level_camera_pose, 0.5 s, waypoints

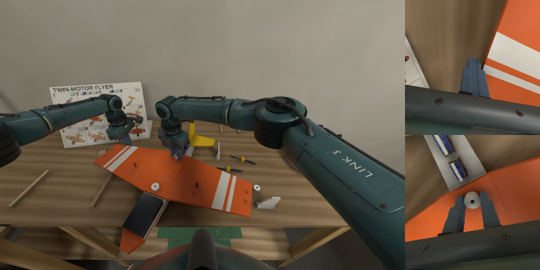R -104 405 391, 1 100 1, 84 0 -55, 24. L -338 429 476, 0 100 1, -15 1 -99, 0. Base. Head 0 38. Camera 494, 0 62 79, 100 0 0
R474601348501600501584500445024 L415607369500600501485501401000 B500500500 E500500

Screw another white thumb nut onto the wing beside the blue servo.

R474602348502600502477503403018 L416607369500600501485501401000
